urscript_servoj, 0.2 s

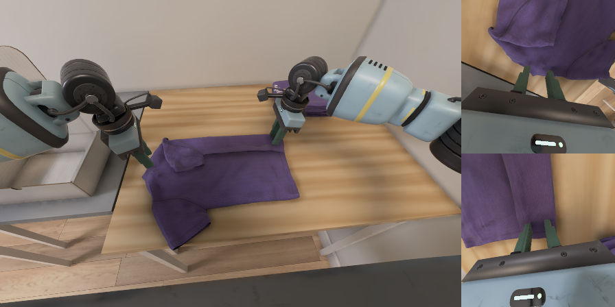R joints 110 36 -84 82 -90 82 -45, 587 -183 37, -1 18 -98, 100 1 -1, 26. L joints 110 44 -78 107 -94 91 -10, 502 185 83, 2 -11 -99, -95 -31 2, 33. Torso joints 366. Base. Head -5 52. Camera 203 -7 460, 61 -5 -79, -9 -100 0
servoj([1.9225, 0.6254, -1.4662, 1.4394, -1.5765, 1.4297, -0.7816]) # right
rq_move(195) # right
servoj([1.9119, 0.7675, -1.3551, 1.8660, -1.6374, 1.5909, -0.1733]) # left
rq_move(179) # left
set_torso([0.366])
set_base([0.000, 0.000, 0.0000])
set_head([-0.0882, 0.9071])

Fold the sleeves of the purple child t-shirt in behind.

servoj([1.9533, 0.6297, -1.4857, 1.4606, -1.5664, 1.4436, -0.7516]) # right
rq_move(188) # right
servoj([1.9310, 0.7708, -1.3934, 1.9768, -1.6434, 1.5843, -0.0275]) # left
rq_move(170) # left
set_base([0.000, 0.000, 0.0001])
